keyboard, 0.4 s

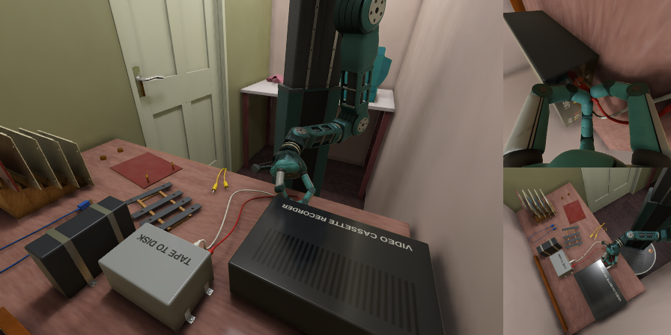R 109 397 449, 3 61 -79, 65 59 48, 5, tips 0 -4 130, 13 7 137, -11 7 138. Base. Camera 438, 0 52 85, 100 -1 0

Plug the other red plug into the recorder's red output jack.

> a2 r1 s1 e1 j1 x5 index -2 -1 -2 middle 1 -1 -1
